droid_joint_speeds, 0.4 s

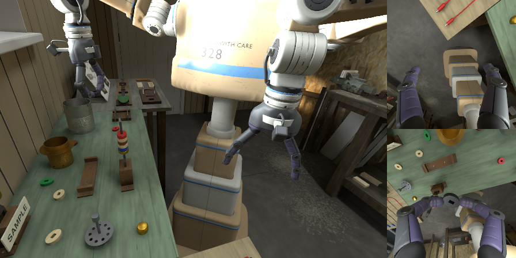R joints 135 59 -125 124 -78 24 -42, 307 -357 252, -2 9 -100, -97 -24 0, 27, tips 0 -22 130, 0 21 130. L joints 106 10 -105 92 -77 14 -98, 392 117 190, 0 0 -100, 0 -100 0, 126, tips 0 75 146, 0 -74 147. Torso joints 550. Base. Camera 754 37 454, -86 -18 -48, -25 97 8

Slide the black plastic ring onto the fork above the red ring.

[-0.14, -0.26, 0.07, -0.10, 0.12, 0.04, -0.29, 0.91, 0.000, 0.000, 0.000, 0.000, 0.000, 0.000, 0.00, 0.00, -0.01, -0.02, 0.00, 0.00, -0.01, 0.00, 0.000, 0.000, 0.000, 0.000, 0.000, 0.000, 0.000, 0.001, 0.000, 0.003]
